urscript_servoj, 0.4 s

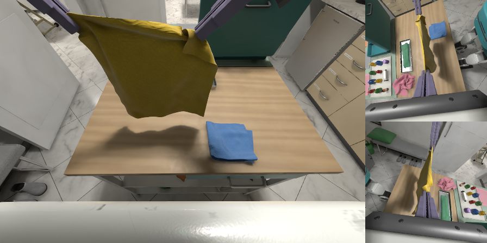R joints 123 45 -96 100 -48 62 -41, 463 -42 1185, 15 67 -73, 98 1 21, 2. L joints 146 52 -120 93 -46 84 -55, 461 224 1198, 19 -38 -91, -98 -1 -20, 2. Torso joints 351. Base. Head 0 55. Camera 142 0 1309, 57 0 -82, 0 -100 0
servoj([2.1388, 0.7897, -1.6799, 1.7433, -0.8402, 1.0845, -0.7160]) # right
rq_move(251) # right
servoj([2.5548, 0.9130, -2.0888, 1.6157, -0.8034, 1.4581, -0.9574]) # left
rq_move(251) # left
set_torso([0.351])
set_base([0.000, 0.000, 0.0000])
set_head([-0.0013, 0.9616])

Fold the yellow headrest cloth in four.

servoj([2.1404, 0.7890, -1.6805, 1.7427, -0.8412, 1.0871, -0.7144]) # right
rq_move(250) # right
servoj([2.5553, 0.9142, -2.0886, 1.6158, -0.8039, 1.4583, -0.9574]) # left
rq_move(255) # left
